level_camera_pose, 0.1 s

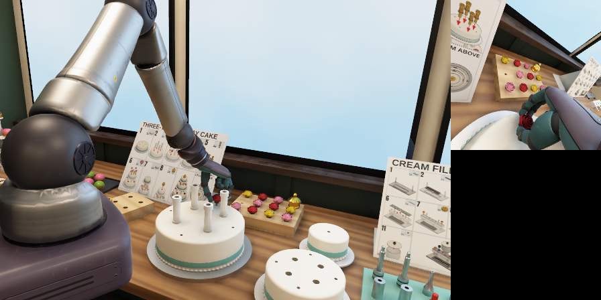R -14 422 936, 4 100 -5, 89 -1 45, 19, tips 14 30 123, 23 62 125, 6 66 125, -10 43 56, -22 42 51. Base. Camera 1343, 1 28 96, 100 -4 0
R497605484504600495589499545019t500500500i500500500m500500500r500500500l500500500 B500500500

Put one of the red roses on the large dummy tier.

R497608484504600495589499545004t501509498i500497498m500495498
